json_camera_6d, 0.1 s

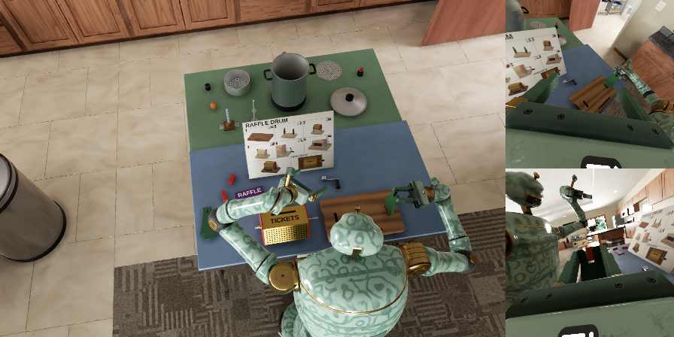R 608 110 1696, -97 -1 -24, -11 -85 51, 39. L 210 45 1472, 66 -30 69, 72 51 -47, 110. Base. Camera 1758, -4 -49 -87
{"right": {"position": [0.608, 0.110, 1.696], "rotation": [0.208, -0.522, -0.827, -0.112, -0.853, 0.510], "gripper": 0.039}, "left": {"position": [0.210, 0.045, 1.472], "rotation": [0.210, -0.809, -0.549, 0.720, 0.508, -0.473], "gripper": 0.110}, "base": [0.000, 0.000, 0.000]}

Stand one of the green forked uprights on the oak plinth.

{"right": {"position": [0.610, 0.116, 1.706], "rotation": [0.210, -0.521, -0.827, -0.115, -0.854, 0.508], "gripper": 0.029}, "left": {"position": [0.210, 0.045, 1.472], "rotation": [0.210, -0.808, -0.550, 0.720, 0.508, -0.473], "gripper": 0.110}, "base": [0.000, 0.000, 0.000]}
